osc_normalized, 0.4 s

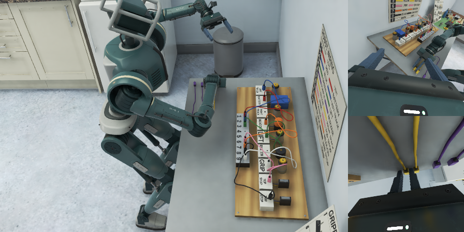R 365 234 17, 3 75 -67, -100 5 1, 18. L 391 377 225, 53 -76 -39, -82 -57 1, 110. Base. Camera 474 -1379 1293, -16 72 -67, 99 12 -11

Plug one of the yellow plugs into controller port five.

[0.000, 0.013, -0.002, 0.000, 0.000, 0.000, 0.67, 0.000, 0.000, 0.000, 0.000, 0.000, 0.000, -1.00, 0.000, 0.000, 0.000]
